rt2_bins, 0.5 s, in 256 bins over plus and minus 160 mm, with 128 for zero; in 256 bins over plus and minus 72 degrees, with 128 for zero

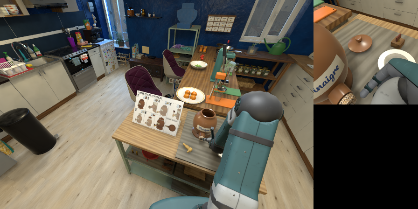R 510 -174 981, 65 36 -67, 5 -90 -43, 8, tips 16 30 123, 16 62 125, 7 44 73. Base. Camera 25 172 1724, 76 0 -65, 0 -100 0

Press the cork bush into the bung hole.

0 131 134 136 84 138 172 227 128 127 129 128 131 129 127 128 130 128 128 128
